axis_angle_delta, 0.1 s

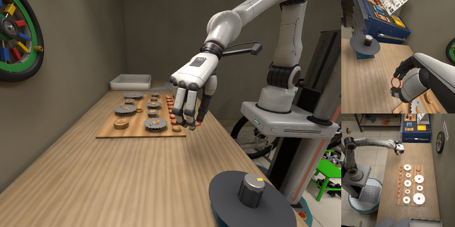R 545 388 122, 0 -1 -100, 68 73 -1, 35, tips 22 37 176, 34 93 178, 9 94 177, -14 60 80, -31 59 73. Base. Camera 611 808 319, 1 -92 -39, -100 -3 3

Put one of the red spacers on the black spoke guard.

position: -1.9 5.3 1.2; rotation: 1.00 0.04 0.00 0.5; gripper: 2.0; thumb: 0.1 0.7 -0.1; index: -0.1 -0.4 -0.1; middle: 0.0 -0.3 -0.1; ring: -0.1 0.2 -0.1; little: 0.0 0.0 0.0
base: 0.0 0.0 0.0
